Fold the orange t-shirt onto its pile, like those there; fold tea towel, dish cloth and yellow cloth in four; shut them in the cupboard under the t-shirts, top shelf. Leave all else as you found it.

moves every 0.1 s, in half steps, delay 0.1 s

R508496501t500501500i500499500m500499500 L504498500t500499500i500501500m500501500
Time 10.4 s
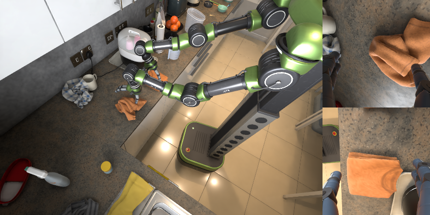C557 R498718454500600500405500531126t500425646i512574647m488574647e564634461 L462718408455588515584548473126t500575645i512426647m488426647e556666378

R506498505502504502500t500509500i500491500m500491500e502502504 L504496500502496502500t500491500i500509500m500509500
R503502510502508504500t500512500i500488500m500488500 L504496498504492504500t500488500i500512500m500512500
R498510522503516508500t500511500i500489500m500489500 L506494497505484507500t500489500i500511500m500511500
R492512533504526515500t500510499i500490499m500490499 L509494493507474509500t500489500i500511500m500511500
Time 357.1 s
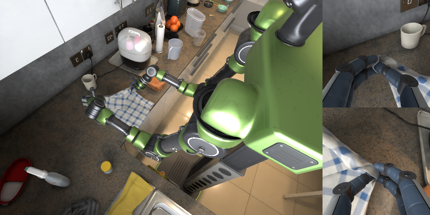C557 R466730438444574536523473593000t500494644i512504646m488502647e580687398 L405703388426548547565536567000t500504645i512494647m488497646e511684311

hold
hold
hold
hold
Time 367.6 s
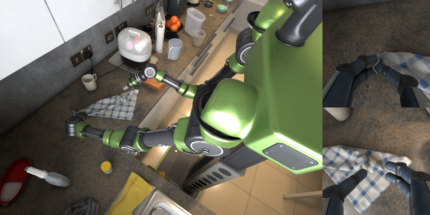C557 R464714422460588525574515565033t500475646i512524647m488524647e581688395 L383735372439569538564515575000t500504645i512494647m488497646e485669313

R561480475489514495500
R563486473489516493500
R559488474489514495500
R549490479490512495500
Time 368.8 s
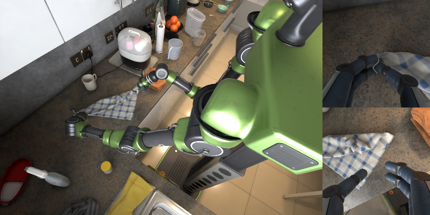C557 R482710414468593520584517552032t500475646i512524647m488524647e593690391 L383735372439569538564515575000t500504645i512494647m488497646e485669313

R479534449488512485500
R476540441486514482500
R474540441484514482500
R474542441484514482500 L502498500502500500500
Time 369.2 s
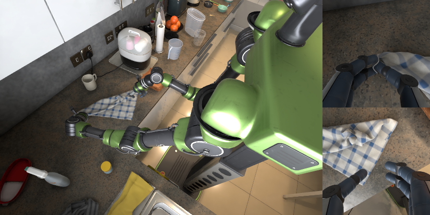C557 R478716406478596516589513545032t500475646i512524647m488524647e588689391 L383735372439569538564515575000t500504645i512494647m488497646e485669313

R474540441484514482500
R474542441486514482500
R476544443486514484500
R479548451487512487500
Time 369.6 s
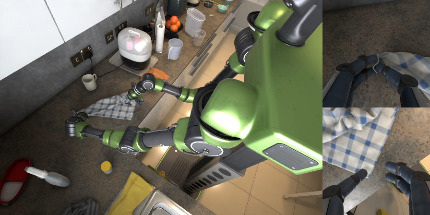C557 R473723395490599508593506536032t500475646i512524647m488524647e580688390 L383735372439569539564515575000t500504645i512494647m488497646e485669313

R484552458489510489500
R489558469491508491500
R492560477493506493500
R497554488
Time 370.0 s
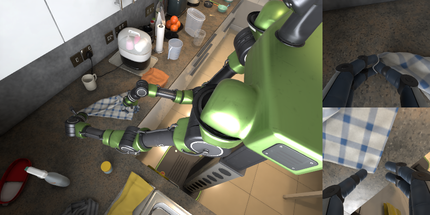C557 R470733387499600501596501529032t500475646i512524647m488524647e574686389 L383735372439569539564515575000t500504645i512494647m488497646e485669313

R501542494
R502528498
R502518500
hold
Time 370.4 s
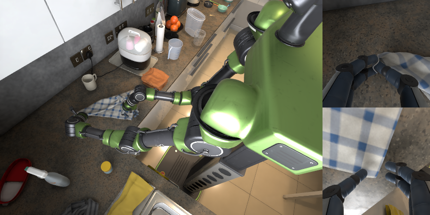C557 R469741385501600500596499527032t500475646i512524647m488524647e573686389 L383735372439569539564515575000t500504645i512494647m488497646e485669313

hold
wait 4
R504498502
hold
hold
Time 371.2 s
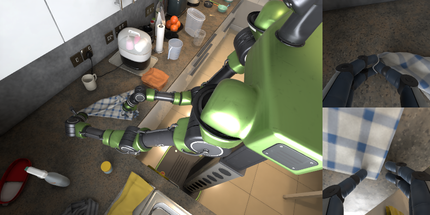C557 R469743385501600499596500527032t500475646i512524647m488524647e573686389 L383735372439569539564515575000t500504645i512494647m488497646e485669313

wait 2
R504500500
R504504500
R502506500
R502506500
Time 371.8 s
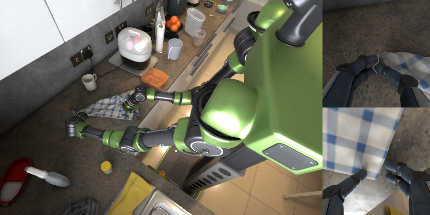C557 R469743385501600499596500527032t500475646i512524647m488524647e573686389 L383735372439569539564515575000t500504645i512494647m488497646e485669313

R504506500
R504506500
Rt500499500
Ri500500499
hold
Ri500498500m500498500
Rt500504500i500496500m500494499
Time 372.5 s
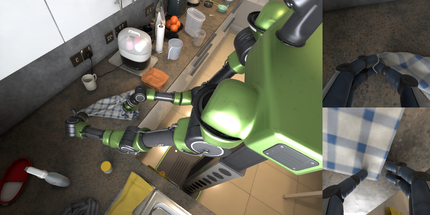C557 R469743385500600499596500527031t500476645i512524646m488524647e573686389 L383735372439569539564515575000t500504645i512494647m488497646e485669313

R502506500m500494500
Ri500495500m500495500
R502504500t500503501i500495500m500495500
R502506500t500503501m500495500
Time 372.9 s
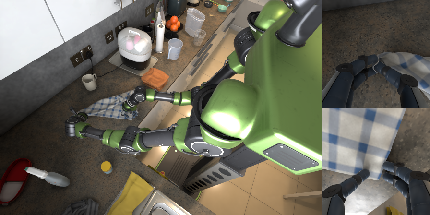C557 R468743385500600499596500527023t500479645i512519646m488519647e572686389 L383735372439569539564515575000t500504645i512494647m488497646e485669313

Rt500504501i500495500m500495500
R502506500t500504500i500495500m500495500
Rt500505500i500495500m500495500
R502506500t500504500i500495500m500495500
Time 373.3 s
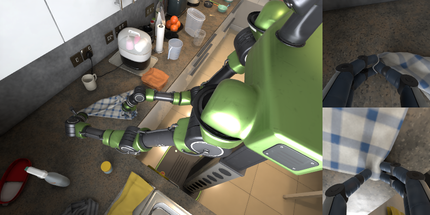C557 R468743385500600499596501527013t500484645i512514647m488513647e572686389 L383735372439569539564515575000t500504645i512494647m488497646e485669313

Rt500504500i500495500m500495500
R502506498t500504501i500495500m500495500
Ri500495500m500495500
Rt500504501i500495500m500495500
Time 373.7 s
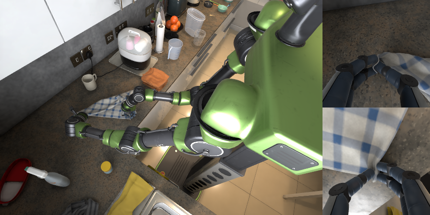C557 R467743385500600499596500527002t500489645i512508647m488507647e571685389 L383735372439569539564515575000t500504645i512494647m488497646e485669313

Rt500505500i500495500m500494500
R506508501t500500499i500494500
Rt500502499i500498499m500497498
Rt500513494i500490495m500489494
Rt500524488i500483491m500481490
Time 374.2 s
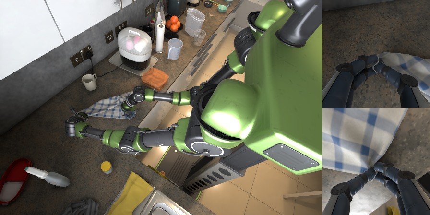C557 R467743385500600499596500527000t500490645i512504647m488504647e571685389 L383735372439569539564515575000t500504645i512494647m488497646e485669313

Rt500529482i500478487m500476486
Rt500528483
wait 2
R506494499 L504488498
R508478499 L504476498
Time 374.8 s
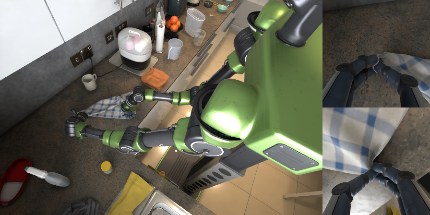C557 R467743385500600499596500527000t500493644i512501645m488504647e571685389 L383735372439569539564515575000t500504645i512494647m488497646e485669313

R511452495502500500500 L504458496
R511432493504500502500i500481489 L504444496502500502500
R515420490504498504500 L507434493502500504500
R518418486503498506500 L509430491503498506500
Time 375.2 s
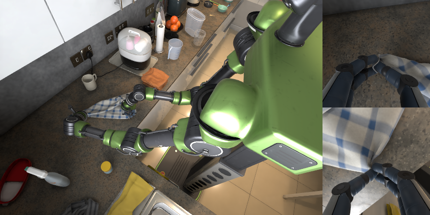C557 R468737384500600500596500527000t500493644i512501645m488504647e572686389 L383729372439569539564515575000t500504645i512494647m488497646e487671312

R518418484505496507500 L509430489503498506500
R518420484507496509500 L509432489505500507500
R520420484507496509500 L507430487505500507500
R520420482507496509500 L507430487505500507500
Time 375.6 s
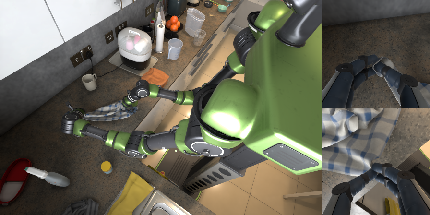C557 R470722382495600504596504529000t500493644i512501645m488504647e575686388 L384717370436566540563515576000t500504645i512494647m488497646e492674310

R520418482507496509500 L507428487505500507500
R520420482507494509500 L509430487505500509500
R522420482507496509500 L509428487505498509500
R524422483507496509500 L509428487505498509500
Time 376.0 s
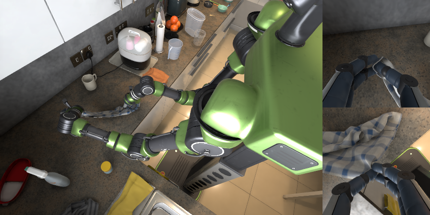C557 R473708378489599508594508532000t500493644i512501645m488504647e576687387 L385704367434562542563515576000t500504645i512494647m488497646e494676308

R524422481507496509500 L509426487505500507500
R524422481507496509500 L509428487505500507500
R524422479507496509500 L507426489505500507500
R526422479507496509500 L507426489505500507500
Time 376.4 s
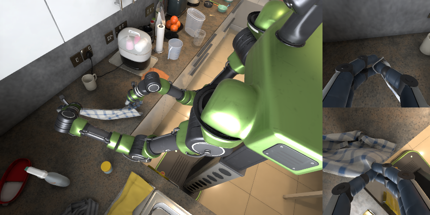C557 R477694375483598512593512535000t500493644i512501645m488504647e576687385 L386692365431557544562516577000t500504645i512494647m488497646e496677307

R528422479507496509500 L507424489505500507500
R528422479507496509500 L509424489505498507500
R528422479507496509500 L509424489505498507500
R528422479507496509500 L509426489505500507500
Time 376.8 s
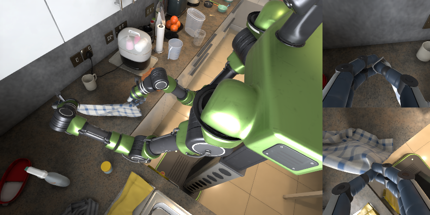C557 R481680371477596515591516538000t500493644i512501645m488504647e574686383 L387679363428553545561516578000t500504645i512494647m488497646e495677306

R526422479507496509500 L507426489505500507500
R526426481507496507500 L507428489505500507500
R522438484505498507500 L507438491
R519454488504498504500 L507454495504500504500
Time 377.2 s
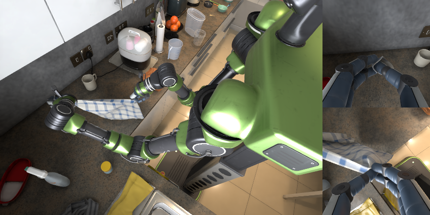C557 R485667368471594519589519541000t500493644i512501645m488504647e570684380 L388666361426549546560515579000t500504645i512494647m488497646e493676305

R513472493 L504472496
hold
L502496500
hold
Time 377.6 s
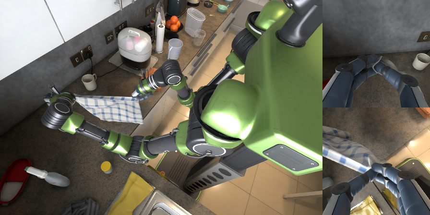C557 R487660366469593520588520542000t500493644i512501645m488504647e567683378 L388660360426547547560515579000t500504644i512494647m488497646e492675305

hold
hold
hold
hold
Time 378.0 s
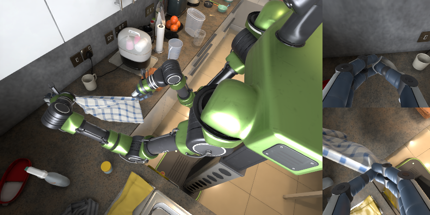C557 R487661366469593520588520542000t500493644i512501645m488504647e567683378 L388660360426547547560515579000t500504644i512494647m488497646e492675305

hold
hold
hold
hold
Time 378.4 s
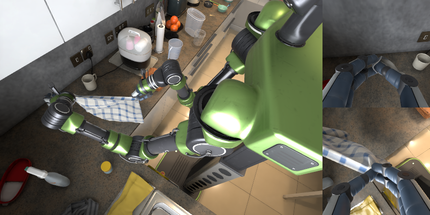C557 R487661366469593520588520542000t500493644i512501645m488504647e567683378 L388660360426547547560515579000t500504644i512494647m488497646e492675305

hold
hold
hold
hold
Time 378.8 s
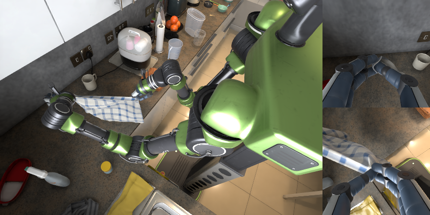C557 R487661366469593520588520542000t500493644i512501645m488504647e567683378 L388660360426547547560515579000t500504644i512494647m488497646e492675305

hold
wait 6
B504500500
B514500500
B526500500
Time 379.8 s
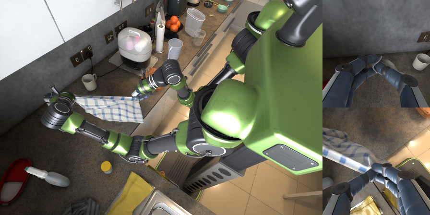C557 R487660366469593520588520542000t500493644i512501645m488504647e567683378 L388659360425547547560515579000t500504644i512494647m488497646e492675305

B533500501
B533500501
B525500500
hold
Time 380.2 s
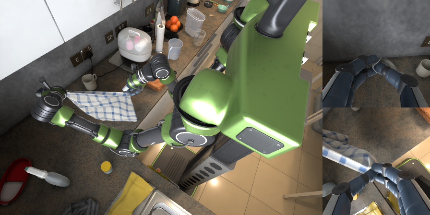C557 R474661374470593520588520542000t500493644i512501645m488504647e556683384 L375661368426548547560515579000t500504644i512494647m488497646e481675312

hold
hold
hold
hold
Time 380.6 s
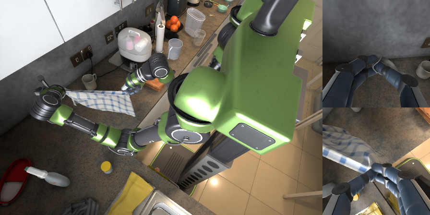C557 R476660373469593520588520542000t500493644i512500645m488504647e554683386 L377659367425547547559515579000t500504644i512494647m488497646e480676313

hold
hold
hold
hold
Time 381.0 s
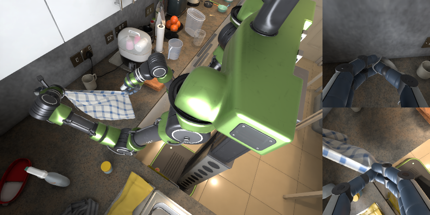C557 R473661375470593520588520542000t500493644i512500645m488504647e554683386 L374661368426548547560515579000t500504644i512494647m488497646e479675313

hold
hold
hold
L500500504
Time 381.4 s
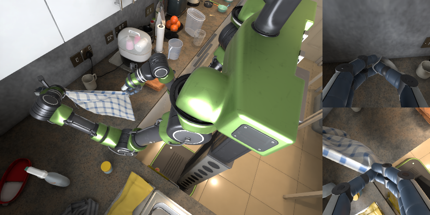C557 R475660374469593520588520542000t500493644i512500645m488504647e554683386 L376659367425547547559515579000t500504644i512494647m488497646e479675313

hold
L502500502502496498500
R506500499 L506500501505490494500
R506502499 L506502501507482491500
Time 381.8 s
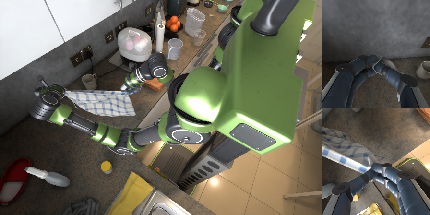C557 R474661374469593520588520542000t500493644i512500645m488504647e554683386 L375660368425548546559514580000t500504644i512494647m488497646e479675313

R506506501 L506504501509476489500
R504508502 L504506502509472487500
R504508502 L504508504509472487500
R504508502 L504508504509472487500
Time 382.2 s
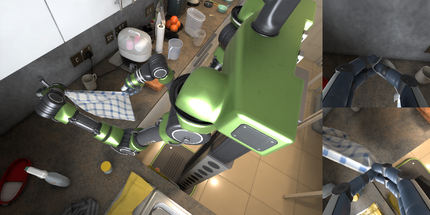C557 R474662374469593520588520542000t500493644i512500645m488504647e555683386 L375661368423551538547506588000t500504644i512494647m488497646e482677314

R504506500 L504506502511472487500
R504506500 L504506502511472487500
R504506500 L504506500511472487500
R504508500500500502500 L504506502509472487500
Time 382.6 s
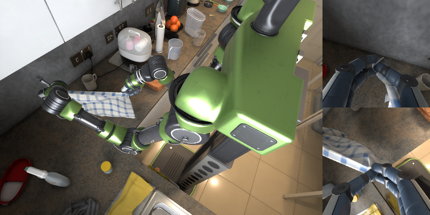C557 R474663374469593520588520542000t500493644i512500645m488504647e556684387 L375663368422556528532496595000t500504644i512494647m488497645e484678316

R504508500 L504506502509472487500
R504506500 L504506502509472487500
R504506502 L504508502511472487500
R504506500 L504508502511472487500
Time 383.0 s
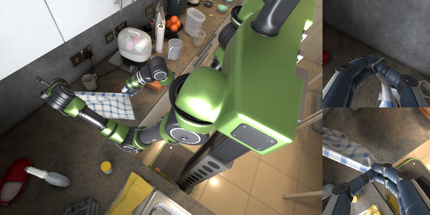C557 R474665374469593520588521542000t500493644i512500645m488504647e558685387 L376665368423561518514488598000t500504644i512494647m488497645e486678317

R504508500 L504506502509472487500
L504504502507476489500
R504504502 L502502502507484493500
L502500500504490496500
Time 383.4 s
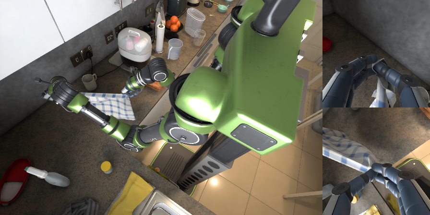C557 R474666374469593520588521542000t500493644i512500645m488504647e559685387 L376666368426566510498482598000t500504644i512494647m488497645e487678319

hold
hold
hold
hold
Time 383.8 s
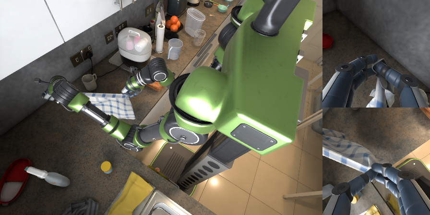C557 R474666374469593520588521542000t500493644i512500645m488504647e559685388 L376667368426567509495481598000t500504644i512494647m488497645e487678320

hold
hold
hold
hold
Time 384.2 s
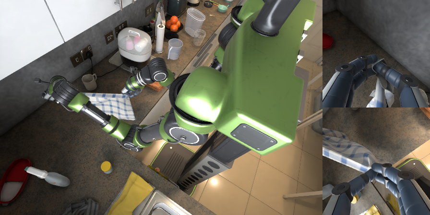C557 R474666375469593520588521542000t500493644i512500645m488504647e559685388 L376667368426567509495481598000t500504644i512494647m488497645e487678320

hold
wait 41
L504498500504496498500
L502498500508492497500
L502498502517484496500
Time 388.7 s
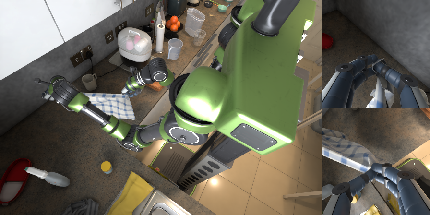C557 R474666374469593520588521542000t500493644i512500645m488504647e559685388 L376667368426567509494480598000t500504644i512494647m488497645e487678320

L502498502521480494500
L504498500525476493500
L504496500527474493500
L502496500527474493500
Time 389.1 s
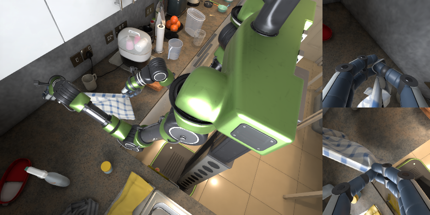C557 R474666374469593520588521542000t500493644i512500645m488504647e559685388 L376667368428569509483470594000t500503644i512494647m488497645e488679320

L502498500525474495500
L502498500525474495500
L502498500525474493500
L502496502525474493500
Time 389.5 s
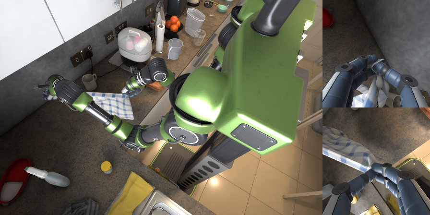C557 R474666374469593520588521542000t500493644i512500645m488504647e559685388 L376667368430570509467457584000t500503644i512494647m488497645e489680320

L500496502525472493500
L500498500525472495500
L500498500525472495500
L500498500525472495500
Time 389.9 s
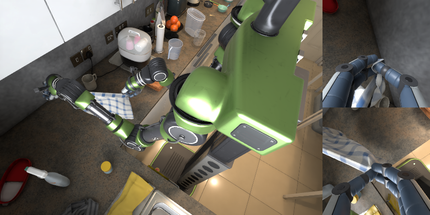C557 R474666375469593520588521542000t500493644i512500645m488504647e559685388 L375667368432573508452446569000t500503644i512494647m488497645e490680321

L500496500525474493500
L500496500521478494500
L500498500515482496500
hold
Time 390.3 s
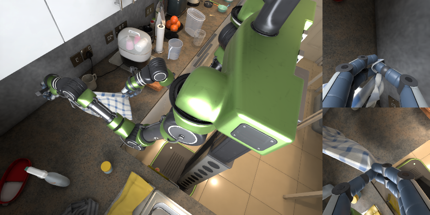C557 R474666375468593520588521542000t500493644i512500645m488504647e559685388 L375666368433574509440440552000t500503644i512494647m488497645e490680322

hold
hold
R506498499
hold
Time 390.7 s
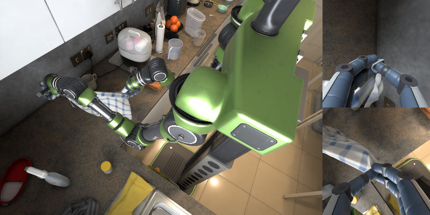C557 R474666375468593520588521542000t500493644i512500645m488504647e559685388 L375666368434574508437439548000t500503644i512494647m488497645e490680322

hold
hold
hold
hold
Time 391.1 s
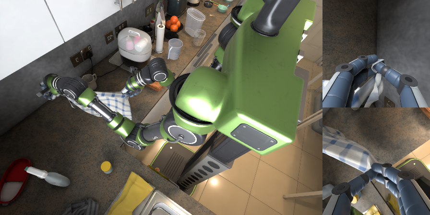C557 R474666374468593520588521542000t500493644i512500645m488504647e559685388 L375666368434574508437439548000t500503644i512494647m488497645e490680322

hold
hold
hold
hold
hold
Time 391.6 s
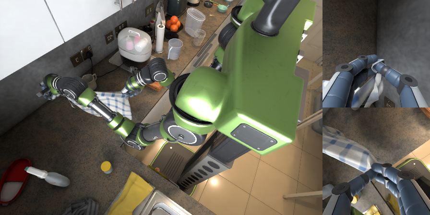C557 R474666374468593520588521542000t500493644i512500645m488504647e559685388 L375666368434574508437439548000t500503644i512494647m488497645e490680322

hold
hold
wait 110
R507500513 L504498504498504502500
R507498525500498498500 L505498511494508503500
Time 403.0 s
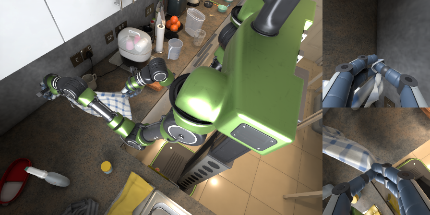C557 R474666374468593520588521542000t500493644i512500645m488504647e559685388 L375666368434574508437439548000t500503644i512494647m488497645e490680322

R507498545 L510498519489514507500
R508498559498496498500 L513500528485520508500
R508498569498496496500 L517500532483522510500
R508498573 L517498532481524512500
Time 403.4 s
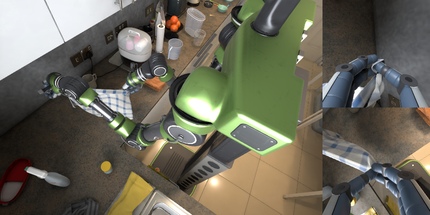C557 R474666382469593519588520544000t500493644i512500645m488504647e559686390 L377667371432572510444440557000t500503644i512494647m488497645e491680322

R506498573500498496500 L517498532481524512500
R506498571500498496500 L517498532483526510500
R506498571500496496500 L517498532483526510500
R506498571 L517498532483526510500
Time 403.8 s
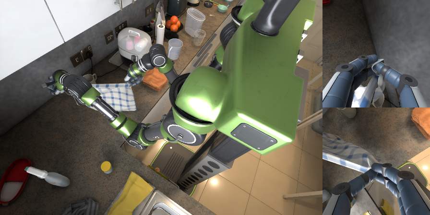C557 R475666395471594518587518545000t500493644i512500645m488504647e559686395 L379666377429569512458444571000t500503644i512495647m488497645e493681323

R506498571498496498500 L517500532481526510500
R504498571498496498500 L517500532483524510500
R504498571498496496500 L512500534483524510500
R503500569 L510500535481524510500
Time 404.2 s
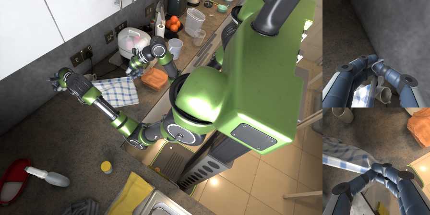C557 R475666408473595517586517547000t500493644i512500645m488504647e558685400 L381667383427566516473450582000t500503644i512495647m488497645e493681323

R499502566499496494500 L504502541481526510500
R493504564499496494500 L499504544479526510500
R489504563499496492500 L493504549479526510500
R487506561499494492500 L490506553479524510500
